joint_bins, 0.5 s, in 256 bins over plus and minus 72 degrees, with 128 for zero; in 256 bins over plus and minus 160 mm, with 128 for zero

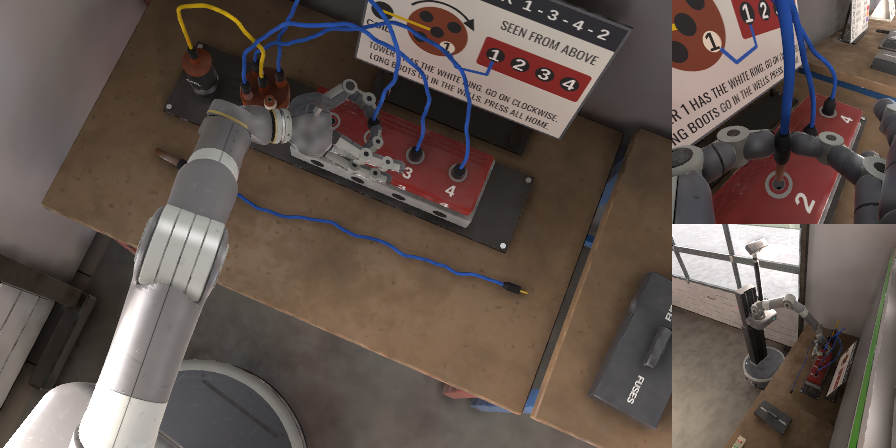R joints -10 58 16 87 97 -83 74, 814 33 190, 67 -67 -32, -71 -70 -1, 10, tips 0 -19 156, 30 95 176, 0 14 158, -30 97 176. Torso joints 802. Base. Camera 360 -190 1507, 19 13 -97, 58 -81 0

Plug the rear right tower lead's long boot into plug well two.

128 131 128 126 127 129 127 0 128 128 128 128 128 128 128 128 128 128 128 128 128 128 128 128
